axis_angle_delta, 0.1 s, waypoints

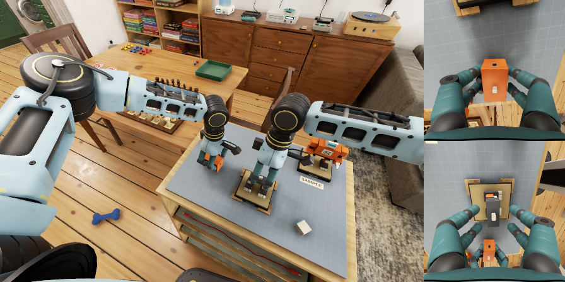R 430 -54 117, -10 4 -99, -98 20 10, 47, tips 19 -32 131, 19 32 131, -19 32 131, -19 -31 131. L 480 110 60, 0 0 -100, -94 34 0, 30, tips 18 24 130, 19 -23 131, -19 -32 131, -19 28 130. Base. Camera 131 22 576, 64 17 -75, 26 -97 0

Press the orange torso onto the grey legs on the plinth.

right position: -2.4 -1.8 4.7; rotation: 0.00 0.00 -1.00 13.0; gripper: 4.8; thumb: 0.0 0.0 0.0; index: 0.0 0.0 0.0; middle: 0.0 0.0 0.0; ring: 0.0 -0.1 0.0
left position: -1.5 -5.0 4.7; rotation: -0.48 -0.03 -0.88 0.4; gripper: 1.6; thumb: 0.1 -4.3 -2.8; index: 0.0 5.5 -5.3; middle: 0.0 6.1 -4.9; ring: 0.0 -5.7 -4.9
base: 0.0 0.0 0.0
